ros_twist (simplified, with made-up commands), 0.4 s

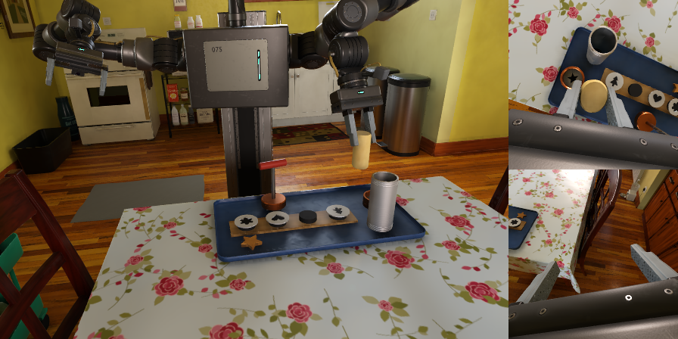R 499 -362 317, 79 21 -58, 46 -83 32, 110. L 558 350 182, 39 17 -91, 40 -92 0, 37. Base. Camera 1356 174 458, -91 -10 -40, -9 100 -4

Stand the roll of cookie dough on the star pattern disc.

right_twist: {linear: {x: 0.000, y: 0.001, z: 0.000}, angular: {x: 0.00, y: 0.00, z: 0.00}}
right_gripper: {position: 0.110}
left_twist: {linear: {x: -0.008, y: 0.096, z: -0.101}, angular: {x: 0.02, y: -0.01, z: -0.08}}
left_gripper: {position: 0.036}
cmd_vel: {linear: {x: 0.000, y: 0.000}, angular: {z: 0.000}}
